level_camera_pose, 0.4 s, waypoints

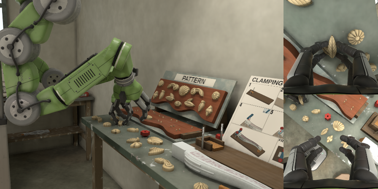R -21 231 940, 19 83 53, 94 0 -34, 50, tips 18 -33 147, 18 32 147, -18 32 147, -18 -32 147. L -91 356 1279, 1 100 0, -100 1 6, 17, tips 18 20 147, 18 -13 147, -18 -21 146, -18 22 146. Base. Camera 371, 0 17 99, 100 -2 0
R495558485519583553594500466050t500500500i500500500m500500500r500500500 L477589570501600500400501506017t500500500i500500500m500500500r500500500 B500500500

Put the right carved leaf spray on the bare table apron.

R494558485519583553594500466049t500501501 L477588570500600500400500505000t500485494i500518491m500520493r500481493
